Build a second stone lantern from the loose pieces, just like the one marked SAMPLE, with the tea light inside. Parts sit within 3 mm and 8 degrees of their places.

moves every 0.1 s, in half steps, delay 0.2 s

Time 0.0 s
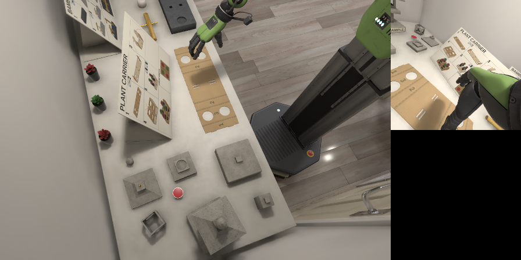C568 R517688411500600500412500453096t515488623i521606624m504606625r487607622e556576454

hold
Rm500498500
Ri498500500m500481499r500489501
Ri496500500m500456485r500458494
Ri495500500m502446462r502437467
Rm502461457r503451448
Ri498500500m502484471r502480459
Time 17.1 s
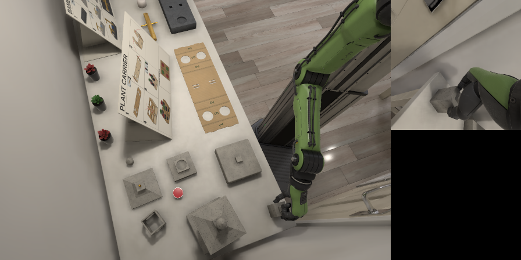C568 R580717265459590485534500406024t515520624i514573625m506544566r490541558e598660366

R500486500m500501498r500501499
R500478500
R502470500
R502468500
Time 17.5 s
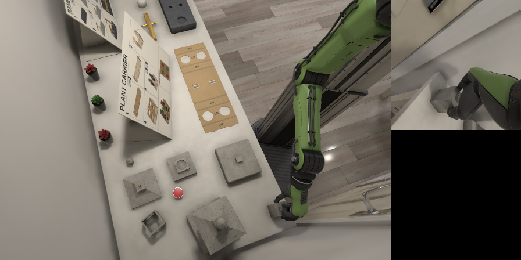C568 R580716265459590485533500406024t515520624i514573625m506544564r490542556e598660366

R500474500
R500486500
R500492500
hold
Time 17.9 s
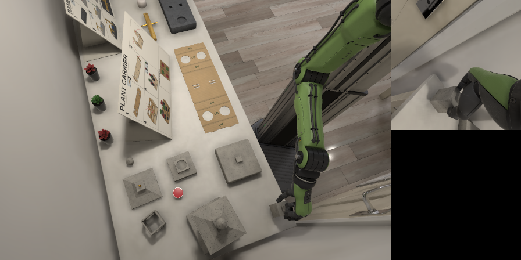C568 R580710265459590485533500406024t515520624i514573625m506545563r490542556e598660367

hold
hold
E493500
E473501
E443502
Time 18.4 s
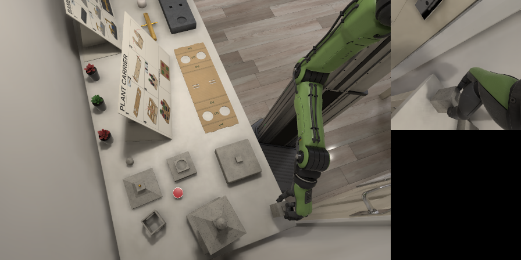C568 R580710265459590485533500406024t515520624i514573625m506545563r490542556e598660367

Rt500520496i504480496r500501500 E409504
E380505
E360505
E350506
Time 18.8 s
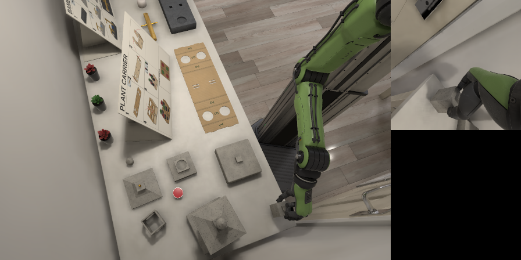C568 R580710265459590485533500406025t514520624i516573625m506545563r490543556e598660367

E351506
E364505
E387504
E419503
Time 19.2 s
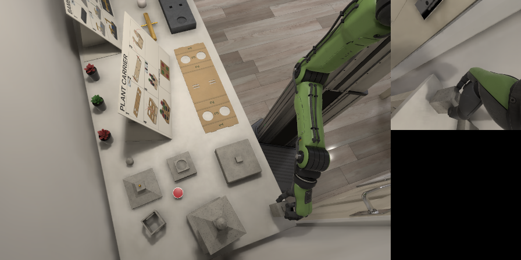C568 R580710265459590485533500406024t514520624i517573626m506545563r490543556e598660367

Rt503520495i501480495
hold
hold
hold
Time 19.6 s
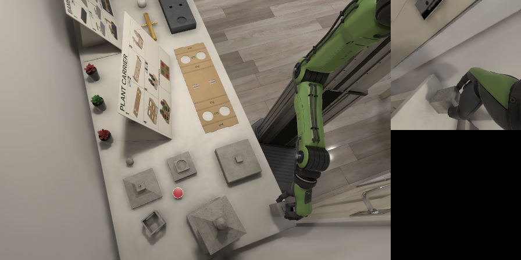C568 R580710265459590485533500406025t514520624i517573626m506545563r490543556e598660367

hold
hold
hold
R499486504
R494476511497502501500
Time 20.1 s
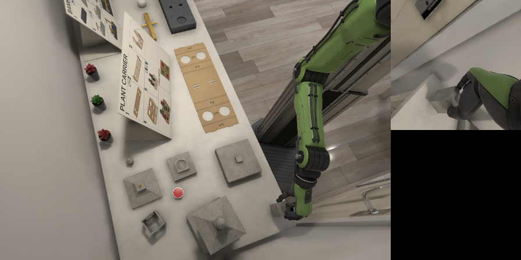C568 R580710265459590485533500406025t515520624i516573626m506545563r490543556e598660367

R476470532493506502500
R457470555489508502500
R444474573487506502500
R438478584487504502500
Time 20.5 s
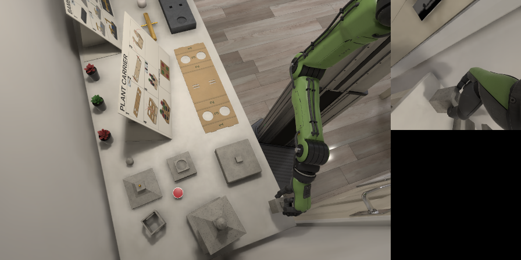C568 R576705270458589484531497405025t515520624i516573626m506545563r490543556e595659371

R435478587491498501500
R438476584496494499500
R442474579505490498500
R448476573511486498500
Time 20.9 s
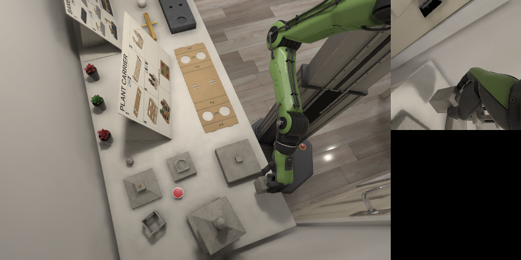C568 R563700288457587477530489405025t515520624i516573626m506545563r490543556e575648391

R456482565518486498500
R461490556522488499500
R469504544516488502500
R476518536510490501500
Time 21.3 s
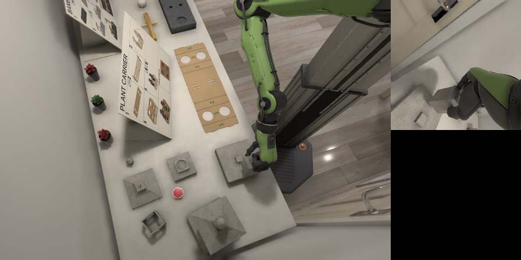C568 R552696303461590481539498408025t515520624i516573626m506545563r490543556e545622398

R485526529504494501500
R495526520498496499500
R500518511496498499500
R501510504
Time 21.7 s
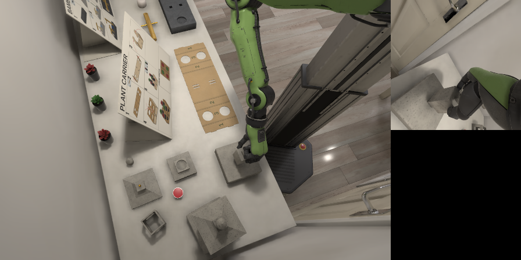C568 R548700311462591485545504411025t515520624i516573626m506545563r490543556e536612395

hold
hold
Rt503520495
hold
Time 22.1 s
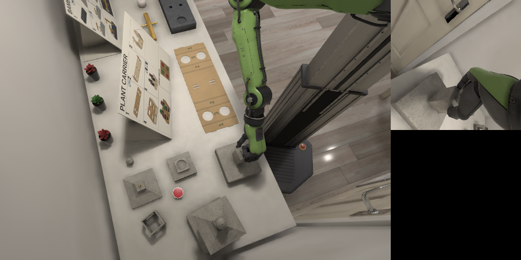C568 R548703311463591483546502411025t515520624i516573626m506545563r490543556e539614398

hold
R501500498498500499500
R501502496
R501504496498502499500
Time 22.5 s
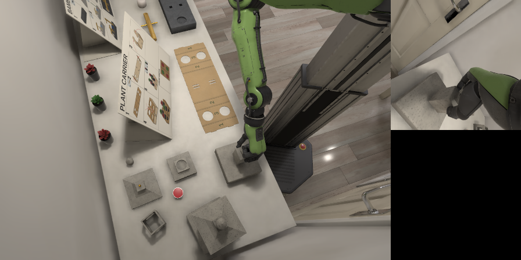C568 R548702312463591483546502411025t517520624i516573626m506545563r490543556e539614397

R503504497496502499500
R503506499
R502506501497502501500
R502508501t500520495
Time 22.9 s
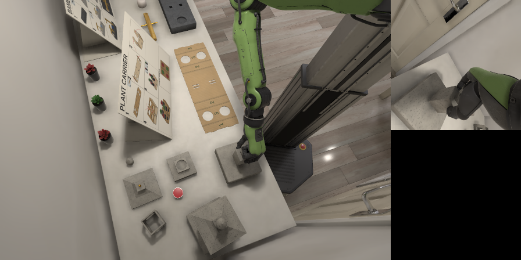C568 R548704311463591481545500411025t517520624i516573626m506545563r490543556e540615398

R502510501497502501500
R502510501
R502510501497502501500
R502506501
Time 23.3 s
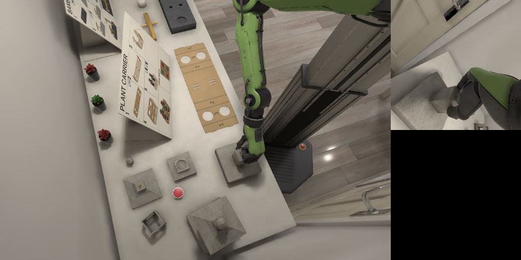C568 R548706311462591480544499410025t516520624i516573626m506545563r490543556e543618400

hold
hold
R500502500t501510498i501490498
Rt500501500i501500500
Rt500499500i500502500
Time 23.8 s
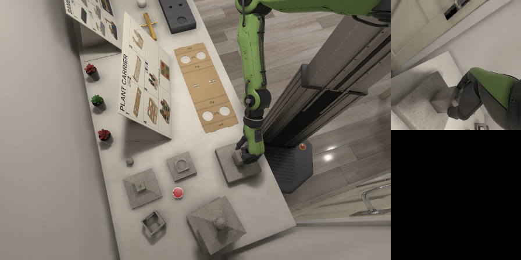C568 R548707311462590480543498410025t515519624i516573626m506545563r490543556e546620400

Rt500498500i500502500
R500500500t501497500i500503500
Rt501492500i500507500m500499503r500499502
Rt500489500i499511500m500500506r500498506
Rm500500506r500497507
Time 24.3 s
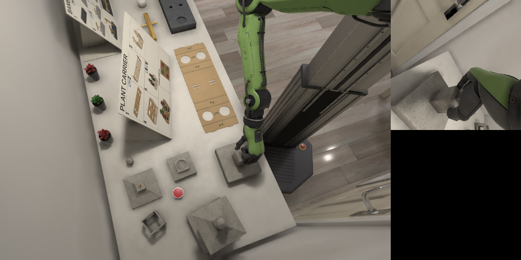C568 R548707311462590480543498410029t515517624i516577626m506545563r490543556e546620400

Rm500500506r500498506
Rm500499505r500499504
Rm500499504
hold
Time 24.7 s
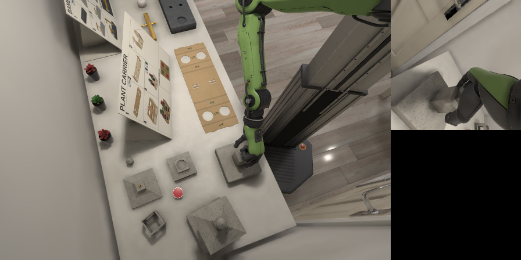C568 R548707311462590480543498410044t515506624i515587626m506544570r490540563e546620400

Rm500500501r500500501
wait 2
R500494500
R500486500503498499500
R498474499506498500500
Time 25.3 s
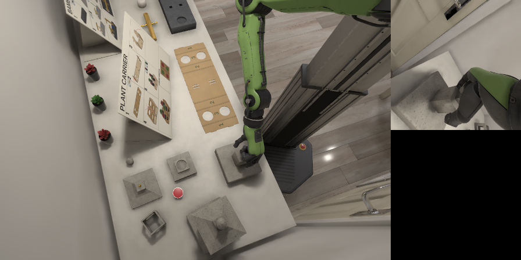C568 R548707311462590480543498410045t515506624i515587626m506543574r490540566e545620400

R497464497511500500500
R494454494514502503500
R486452491516504508500
R463470485511504510500
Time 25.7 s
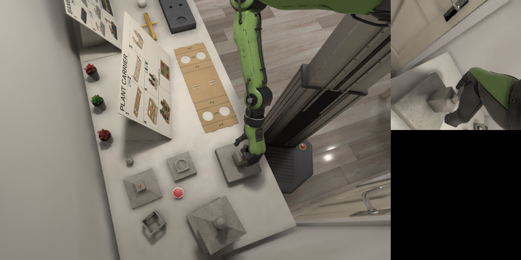C568 R547702311462591484544502410045t515506624i515587626m506543574r490540566e539614397

R438496482503504510500
R423520483497500509500
R416532485490494509500
R410540489487490508500
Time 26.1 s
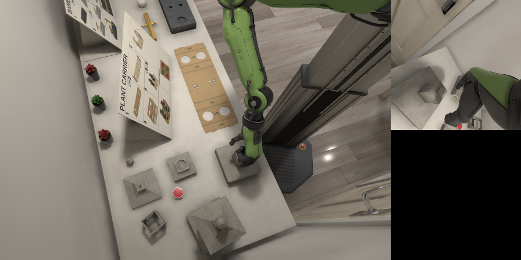C568 R539696308456590492541512409045t515506624i515587626m506543574r490540566e529604388

R406544496484488509500
R405542504483488511500
R408534508483486513500
R417524506484488515500
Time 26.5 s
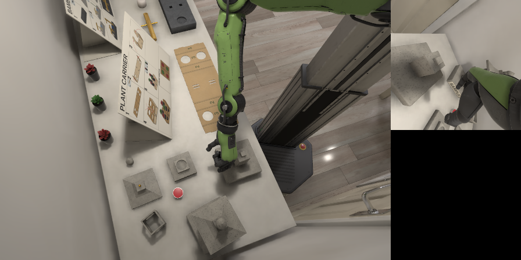C568 R517705306451585480547506412045t515506624i515587626m506543574r490540566e532612388

R428518506486492514500
R441516504488498515500
R453518500491502514500
R471524498494508511500
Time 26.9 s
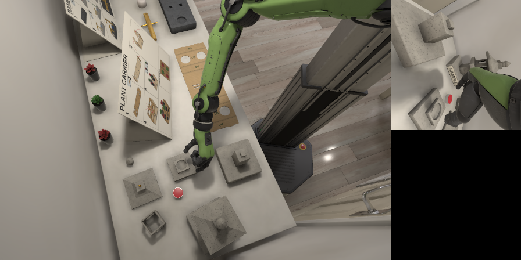C568 R501709307446578467553501415045t515506624i515587626m506543574r490540566e534617387

R484528496497510508500
R495522496501508504500
R501512498501506503500
R501506498
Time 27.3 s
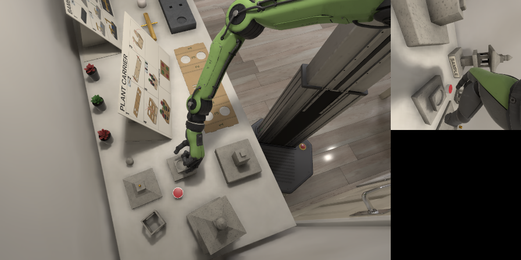C568 R494714307439571466549501413045t515506624i515587626m506543574r490540566e539626384

hold
hold
hold
R502504501498502499500
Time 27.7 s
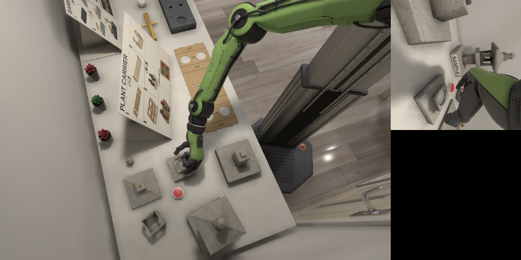C568 R494716306437571468547502412045t515506624i515587626m506543574r490540566e541628384

R502510501498504499500
R501518498498506499500
R501526498498508499500
R501528498499508502500
R501528498499506502500
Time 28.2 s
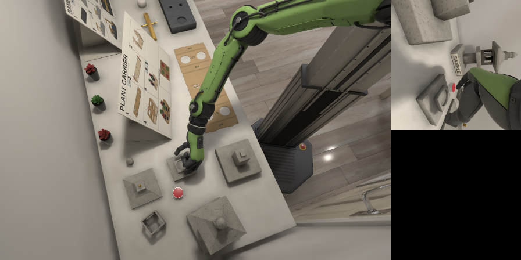C568 R494718306437571469545500411045t515506624i515587626m506543574r490540566e542630383

R502524501499504502500
R502520501499504502500t500505501i500497500
R501512498t500513501i500489500
R501506498t500512500i500489500
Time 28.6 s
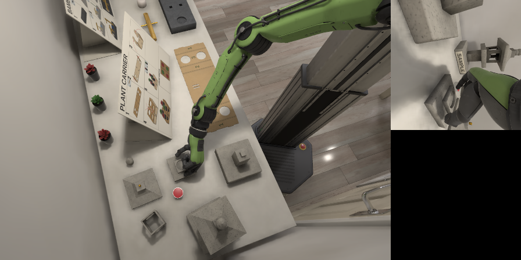C568 R494724306435570471540500409045t515506624i515587626m506543574r490540566e546636380

Ri500489500
Rt502498500i501494500
Rt502495500i501494500
Rt502502499i501494499
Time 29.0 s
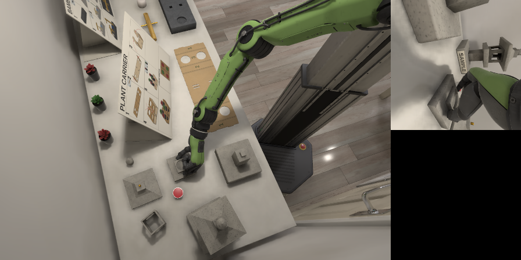C568 R494725306434569472539500408031t513515625i514578626m506543574r490540566e548637378

Rt502513498i502486497m500500498r500501498
Rt502522496i503479495m500500497r500500497
Rt502523496i503478495m500500497r500500497
Ri503478495m500500497r500500497
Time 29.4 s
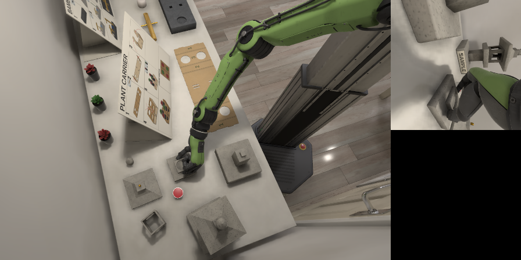C568 R494725306434569471539500408029t514515624i515574625m506543573r490541565e548637378

Rt503522496m500500497r500500497
Rm500500497r500500497
Rm500500497r500501497
hold
R499500504m500500497r500501497
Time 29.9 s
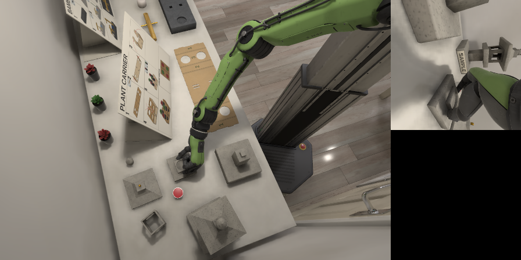C568 R494725306434569471539500408028t514516624i514573625m506543568r490540560e548637378

R499496504
R499488502501498498500
R499478502501496498500t502521496i503477494m500501498r500501499
R500470500501494498500
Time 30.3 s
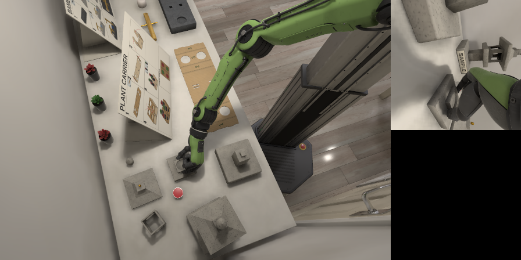C568 R494725306434570472540500408027t515516624i515573625m506543564r490542557e547637379

R503468499503494499500
R503472499503496499500
R503482499t499522495i503478494m500501500r500501500
hold
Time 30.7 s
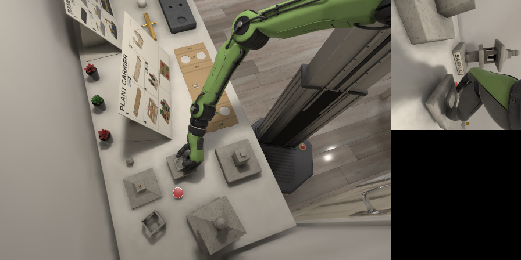C568 R494719306436571470543501410028t516516624i515573625m506544563r490543556e544632382

hold
R500484500503498499500
R501472498505498498500
R515456488508498496500
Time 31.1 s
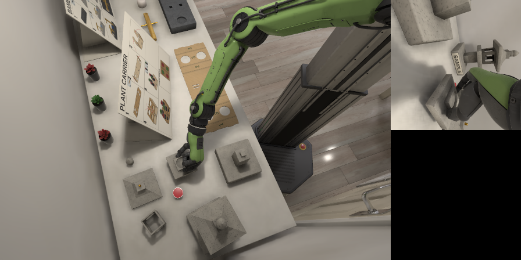C568 R494718306437572470544501410028t516516624i516573625m506545563r490543556e542630383

R536448477510496495500
R561446465510496495500
R582452461510498497500
R589454464507500498500
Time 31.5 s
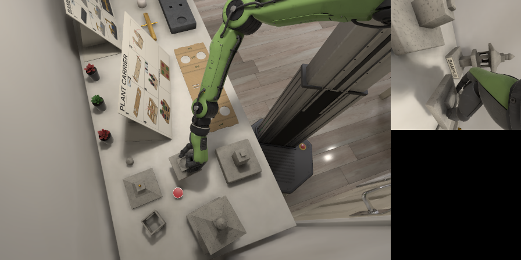C568 R499709303440575474546506411028t515516624i516573625m506545563r490543556e536621385

R590454468505500498500
R589450472504498499500
R589446477504498501500
R586442480501498503500
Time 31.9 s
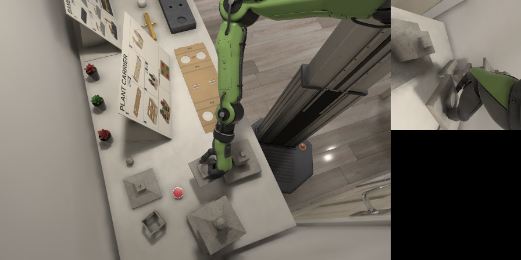C568 R518699296441578478546510412028t515516624i516573625m506545563r490544556e533615386

R584438485501498503500
R575438491501496503500
R563442497501496503500
R542458500
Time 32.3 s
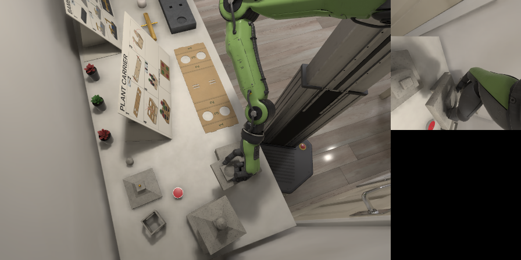C568 R536687292440577478547512413028t515516624i516573625m506545563r490544556e533615386

R525472501499498502500
R513486500
hold
hold
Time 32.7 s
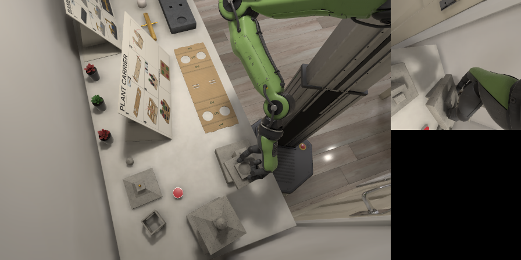C568 R544679292439576478549514414028t515516624i516573625m506545563r490544556e532614386

hold
B500500495
B500500482
R502498501500500500500 B500500463
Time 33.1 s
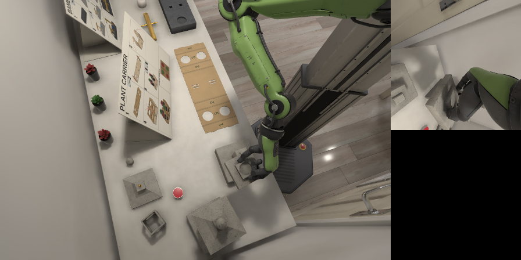C568 R544679292439576477549513414028t515516624i516573625m506545563r490544556e532614386

R501498503 B500500448
R499498504 B500500442
B500500444
B500500453
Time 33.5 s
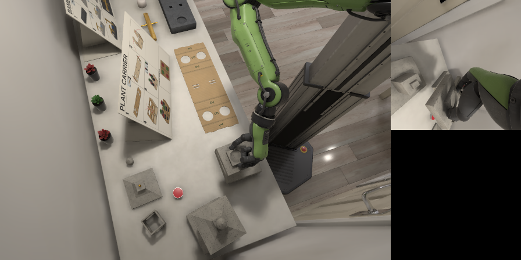C568 R536679304437576485538513409028t515516624i516573625m506545563r490544556e535614397

B500500469
B500500487
R504496496
hold
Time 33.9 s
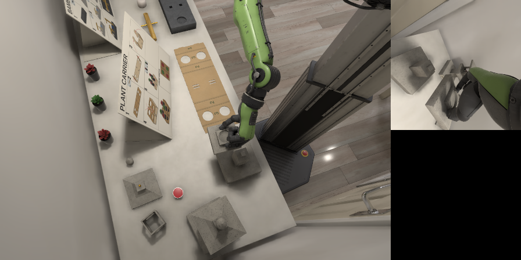C568 R529679318436576493527513405028t515516624i516573625m506545563r490544556e540614412

R502498500
hold
hold
hold
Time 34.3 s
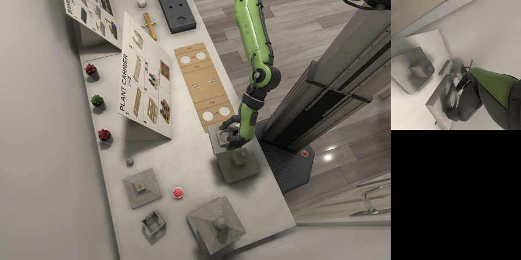C568 R529679318436576493527513405028t515516624i516573625m506545563r490544556e541614412

hold
R510498499
R520500498500498502500
R541504490496492504500
R560510482494488503500
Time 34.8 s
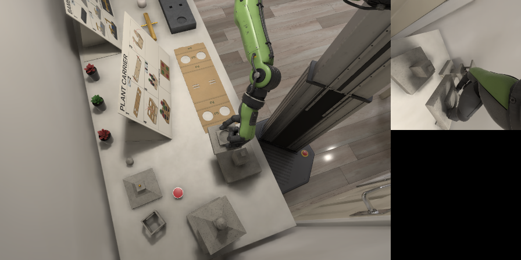C568 R530679318436576493527513405028t515516624i516573625m506545563r490544556e541615413

R567516477490488503500
R561522474486488503500
R546532479488490503500
R532538485492494503500
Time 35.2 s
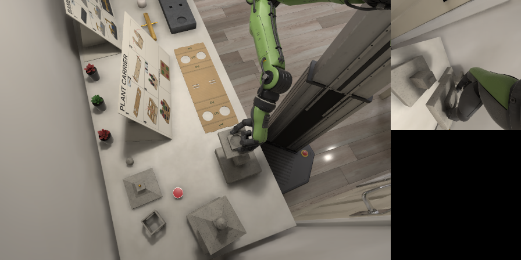C568 R540682314435574484533510406028t515516624i516573625m506545563r490544556e559630416

R519536494494498501500
R510528499
R506518503
R504510502
